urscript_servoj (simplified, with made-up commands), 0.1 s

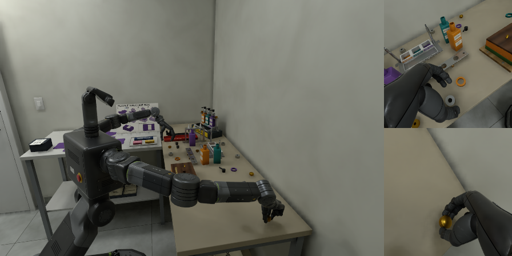R joints 101 81 -111 50 123 -49 -40, 443 -716 41, 0 0 -100, 100 -6 0, 21, tips 15 28 124, 24 66 125, 6 64 125, -10 41 62, -22 40 56. L joints 94 35 -82 63 114 -71 -14, 588 141 143, -29 -18 -94, -68 73 7, 50, tips 15 -14 125, 24 -79 125, 6 -79 125, -10 -40 66, -21 -39 60. Torso joints 267. Base. Camera -337 -991 719, 69 65 -32, 69 -73 0
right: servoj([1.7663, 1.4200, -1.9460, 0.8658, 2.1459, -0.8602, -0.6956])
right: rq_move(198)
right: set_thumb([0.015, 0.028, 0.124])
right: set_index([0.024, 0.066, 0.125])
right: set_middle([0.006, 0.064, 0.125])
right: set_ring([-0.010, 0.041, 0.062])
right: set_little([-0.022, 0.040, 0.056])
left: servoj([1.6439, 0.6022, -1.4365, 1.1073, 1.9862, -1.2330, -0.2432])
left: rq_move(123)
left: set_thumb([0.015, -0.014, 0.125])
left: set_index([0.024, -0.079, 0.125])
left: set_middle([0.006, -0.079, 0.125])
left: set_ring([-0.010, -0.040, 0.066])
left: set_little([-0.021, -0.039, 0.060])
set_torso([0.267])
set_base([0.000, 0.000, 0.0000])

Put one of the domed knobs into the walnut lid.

right: servoj([1.8861, 1.5519, -1.8897, 1.1327, 1.9469, -0.9539, -0.5969])
right: rq_move(238)
right: set_thumb([0.016, 0.033, 0.123])
right: set_index([0.024, 0.062, 0.124])
right: set_middle([0.006, 0.063, 0.125])
right: set_ring([-0.010, 0.042, 0.060])
right: set_little([-0.021, 0.041, 0.054])
left: servoj([1.6439, 0.6030, -1.4365, 1.1081, 1.9860, -1.2326, -0.2430])
left: rq_move(124)
left: set_ring([-0.010, -0.040, 0.065])
set_base([0.000, 0.000, 0.0002])
